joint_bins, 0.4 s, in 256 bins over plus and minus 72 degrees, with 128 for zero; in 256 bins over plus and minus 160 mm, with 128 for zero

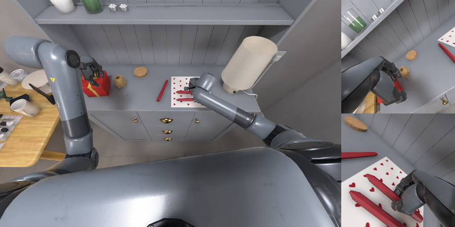R joints 15 46 -40 110 14 -66 57, 564 -206 921, 1 1 -100, 100 -7 1, 16, tips 17 30 123, 25 63 124, 6 62 125, -14 60 121. L joints 18 17 2 128 20 -107 8, 528 265 1127, 0 0 -100, -99 13 0, 37, tips 17 -20 124, 26 -74 125, 6 -74 125, -15 -74 121. Torso joints 768. Base. Camera 114 -9 1503, 47 -6 -88, -13 -99 0

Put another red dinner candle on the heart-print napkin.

127 126 126 124 125 131 129 2 127 125 128 128 130 128 128 128 128 128 128 128 128 128 128 128 128 128 128 100 128 128 128 128 128 128 128 128 128 128 128 128 128 128 128 128
